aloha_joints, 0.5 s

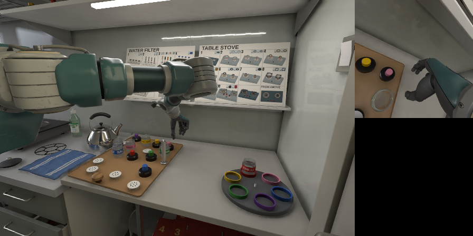R joints 92 47 -113 88 53 -53 75, 652 -241 971, 0 0 -100, 96 -27 0, 60, tips 14 9 125, 24 84 125, 6 84 125, -10 40 66, -21 39 59. Torso joints 781. Base. Camera -174 -502 1303, 92 29 -27, 31 -95 0
[1.608, 0.826, -1.968, 1.542, 0.933, -0.926, 1.314, 0.63, 0.014, 0.009, 0.125, 0.024, 0.084, 0.125, 0.006, 0.084, 0.125, -0.010, 0.040, 0.066, -0.021, 0.039, 0.059, 0.781, 0.000, 0.000, 0.000]

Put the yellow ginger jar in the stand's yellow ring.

[1.562, 0.532, -1.918, 1.441, 0.918, -1.057, 1.474, 0.63, 0.015, 0.009, 0.125, 0.024, 0.084, 0.125, 0.006, 0.085, 0.125, -0.010, 0.040, 0.065, -0.021, 0.039, 0.060, 0.783, 0.000, 0.000, 0.000]
